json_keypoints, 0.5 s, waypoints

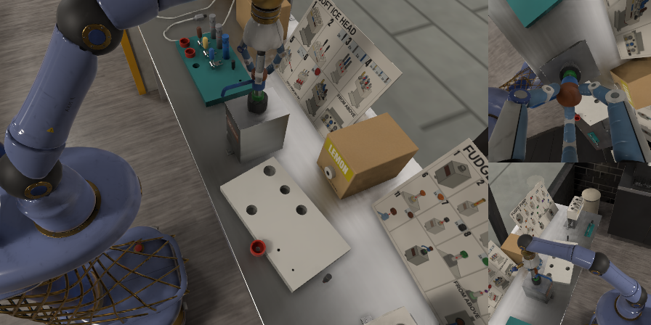R 596 97 299, -2 1 -100, 55 -84 -2, 33, tips 0 -25 146, 20 12 145, -21 12 145. Camera 343 -461 847, 19 50 -84, 94 -34 1
{"arm": {"points": [598.2, 95.9, 418.8, 581.7, 119.4, 299.3, 610.8, 75.2, 298.3], "thumb": [0.0, -25.1, 145.7], "index": [20.5, 11.9, 145.4], "middle": [-21.3, 12.3, 145.4]}}

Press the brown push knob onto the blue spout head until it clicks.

{"arm": {"points": [598.6, 96.1, 418.5, 579.8, 122.6, 299.1, 612.9, 72.3, 298.0], "thumb": [0.0, -29.8, 146.1], "index": [24.1, 14.3, 145.8], "middle": [-25.2, 14.7, 145.9]}}
